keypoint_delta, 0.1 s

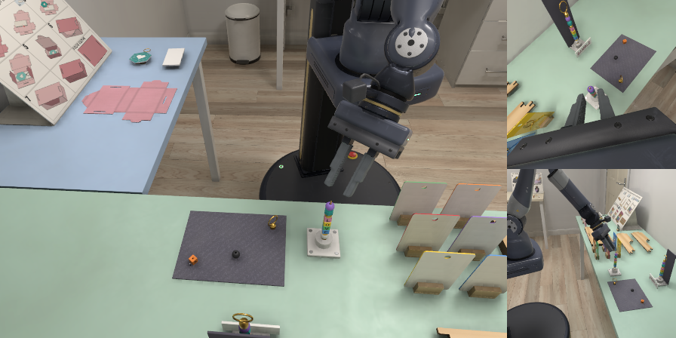R 124 418 360, -43 78 -46, -76 -3 65, 24. Camera 566, -3 72 69, 100 4 0

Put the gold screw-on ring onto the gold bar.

R493502511511503498504497488
